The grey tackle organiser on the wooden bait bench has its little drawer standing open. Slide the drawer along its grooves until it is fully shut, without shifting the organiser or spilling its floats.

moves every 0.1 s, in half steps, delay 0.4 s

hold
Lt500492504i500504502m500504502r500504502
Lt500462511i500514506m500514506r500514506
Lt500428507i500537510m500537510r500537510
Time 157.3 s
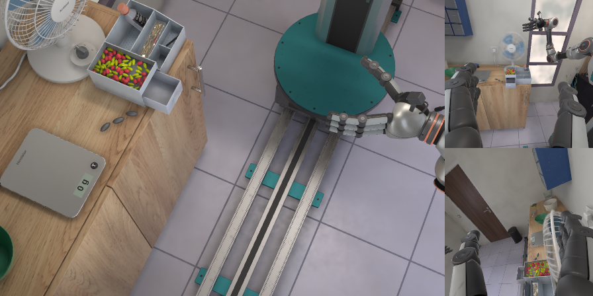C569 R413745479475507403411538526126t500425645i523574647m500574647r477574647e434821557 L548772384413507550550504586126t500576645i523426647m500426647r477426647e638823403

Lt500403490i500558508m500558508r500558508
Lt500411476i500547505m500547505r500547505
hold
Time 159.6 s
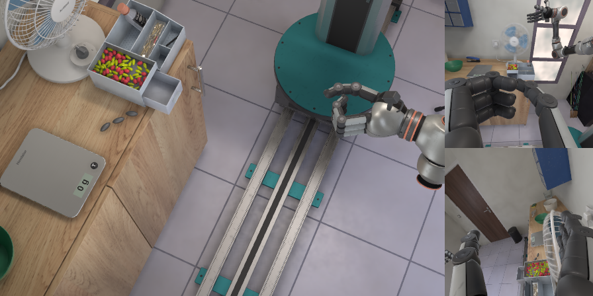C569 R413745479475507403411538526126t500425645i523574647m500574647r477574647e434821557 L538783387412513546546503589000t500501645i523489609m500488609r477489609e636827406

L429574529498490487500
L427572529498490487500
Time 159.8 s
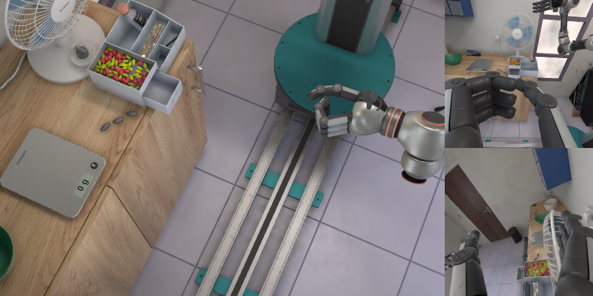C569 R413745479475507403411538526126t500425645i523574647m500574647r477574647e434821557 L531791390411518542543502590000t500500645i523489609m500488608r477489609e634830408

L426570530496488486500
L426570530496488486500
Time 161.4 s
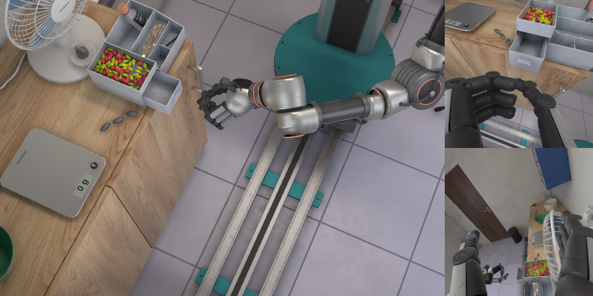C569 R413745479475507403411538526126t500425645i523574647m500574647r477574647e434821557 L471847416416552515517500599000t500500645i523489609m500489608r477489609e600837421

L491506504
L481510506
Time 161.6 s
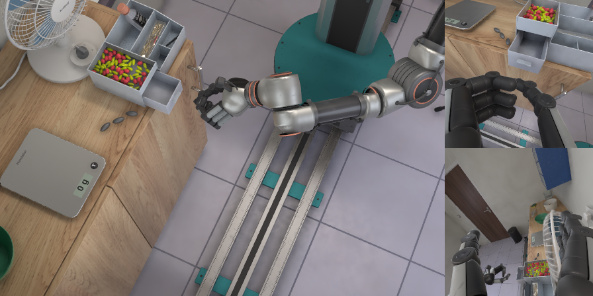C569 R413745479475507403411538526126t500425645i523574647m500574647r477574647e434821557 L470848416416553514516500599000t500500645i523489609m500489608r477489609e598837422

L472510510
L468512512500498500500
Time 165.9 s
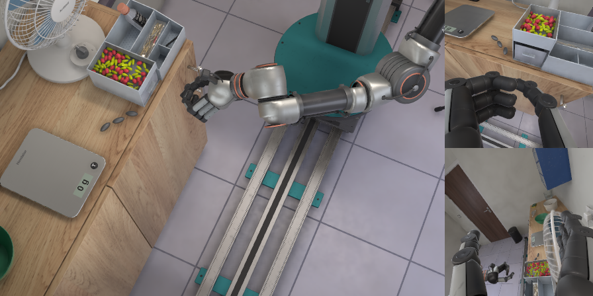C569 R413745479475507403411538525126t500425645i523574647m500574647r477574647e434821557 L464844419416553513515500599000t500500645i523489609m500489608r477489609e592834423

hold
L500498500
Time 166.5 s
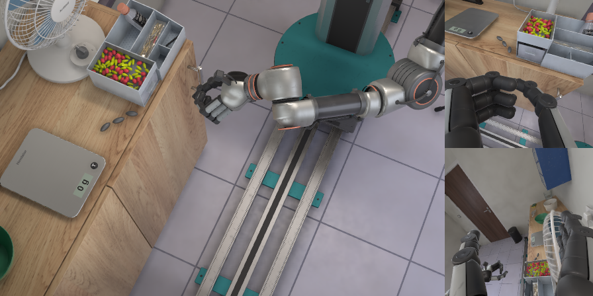C569 R413745479475507403411538526126t500425645i523574647m500574647r477574647e434821557 L470839416416553513515500599000t500500645i523489609m500489608r477489609e597834419

hold
hold
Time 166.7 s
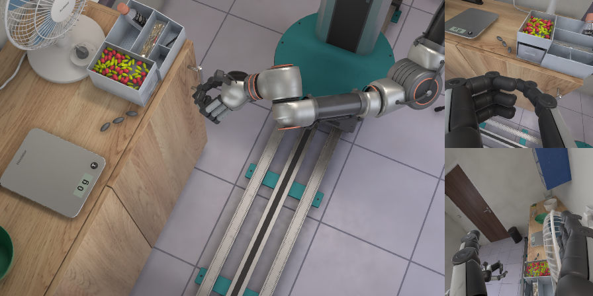C569 R413745479475507403411538526126t500425645i523574647m500574647r477574647e434821557 L470839416416553513515500599000t500500645i523489609m500489608r477489609e597834419

hold
hold
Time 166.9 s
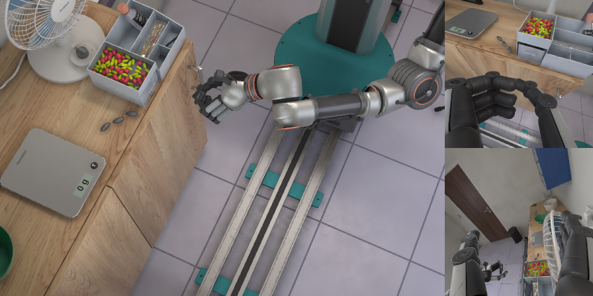C569 R413745479475507403411538526126t500425645i523574647m500574647r477574647e434821557 L470839416416553513515500599000t500500645i523489609m500489608r477489609e597834419

hold
hold
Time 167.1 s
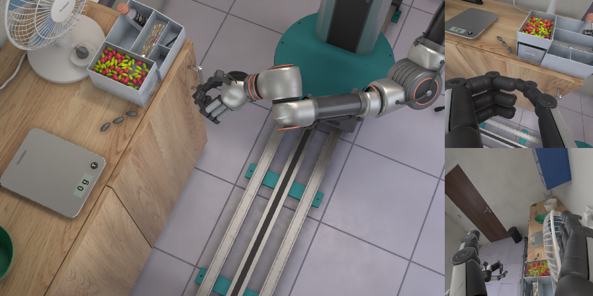C569 R413745479475507403411538526126t500425645i523574647m500574647r477574647e434821557 L470839416416553513515500599000t500500645i523489609m500489608r477489609e597834419

hold
hold
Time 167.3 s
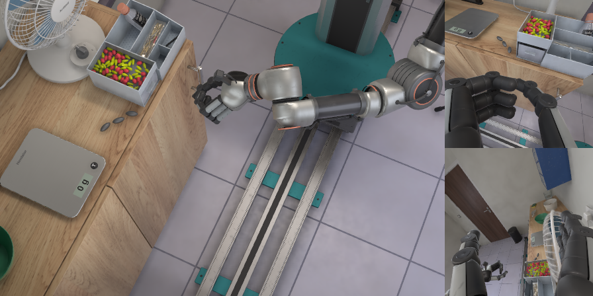C569 R413745479475507403411538526126t500425645i523574647m500574647r477574647e434821557 L470839416416553513515500599000t500500645i523489609m500489608r477489609e597834419

done
